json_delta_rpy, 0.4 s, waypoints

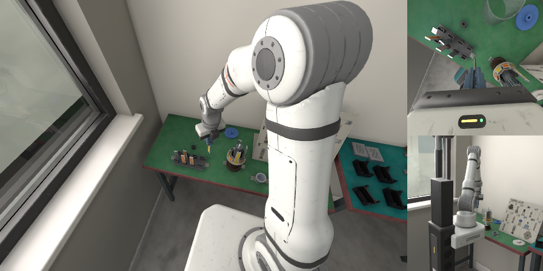R 406 274 941, 0 0 -100, 68 -73 0, 4. Base. Camera -5 173 1547, 58 18 -80, 30 -95 0

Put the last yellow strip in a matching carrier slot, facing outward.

{"arm": {"position": {"x": 19.6, "y": -84.7, "z": 22.9}, "rotation": {"roll": 0.2, "pitch": 0.2, "yaw": -34.6}, "grip": 0.00}}
